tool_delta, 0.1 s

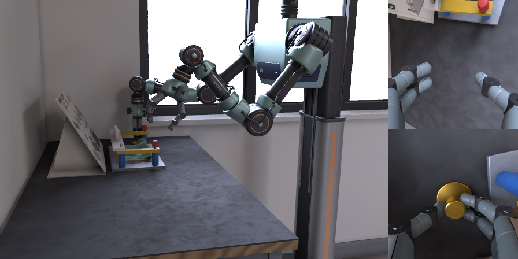R -251 388 1807, 0 100 0, 9 0 -100, 19, tips 0 -18 145, 12 18 146, -12 18 147. L -105 233 1307, -41 91 -5, 85 40 34, 59, tips 0 39 146, 12 -38 146, -12 -38 147. Base. Camera 426, 0 19 98, 100 -1 0

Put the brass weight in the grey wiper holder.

R500499497500500500485t500517493i500486495m500485494 L500500500500500500501t500500500i500500500m500500500 B500500500
